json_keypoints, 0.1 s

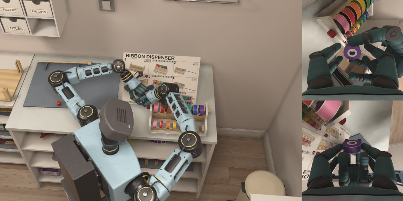R 393 257 185, -21 63 -74, -95 -32 0, 37, tips 18 -28 132, 19 26 132, -19 41 131, -19 -41 131. L 393 252 174, 23 -71 -67, 21 -63 74, 51, tips 19 34 131, 19 -34 131, -19 -34 131, -19 33 131. Base. Camera -261 -671 1544, 38 51 -77, 81 -58 2
{"right": {"points": [418.8, 180.4, 274.4, 420.7, 265.6, 185.2, 366.3, 247.4, 185.2], "thumb": [18.0, -27.8, 131.7], "index": [18.6, 25.8, 131.9], "middle": [-18.6, 41.4, 131.1], "ring": [-18.6, -41.4, 131.0]}, "left": {"points": [365.6, 336.5, 254.2, 400.9, 229.1, 200.4, 386.0, 274.2, 147.5], "thumb": [18.7, 33.6, 130.9], "index": [18.6, -33.7, 131.0], "middle": [-18.6, -33.7, 130.9], "ring": [-18.6, 33.3, 130.8]}, "base": [0.0, 0.0, 0.000]}

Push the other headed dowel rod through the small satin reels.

{"right": {"points": [418.8, 180.4, 274.4, 413.6, 263.2, 185.2, 373.4, 249.8, 185.2], "thumb": [17.7, -23.2, 131.3], "index": [18.6, 16.8, 129.9], "middle": [-18.6, 41.7, 131.1], "ring": [-18.6, -41.2, 130.6]}, "left": {"points": [362.0, 343.5, 260.4, 397.3, 236.3, 206.4, 382.4, 281.1, 153.9], "thumb": [18.7, 33.3, 130.9], "index": [18.6, -33.6, 130.9], "middle": [-18.6, -33.3, 130.9], "ring": [-18.6, 33.1, 130.9]}}
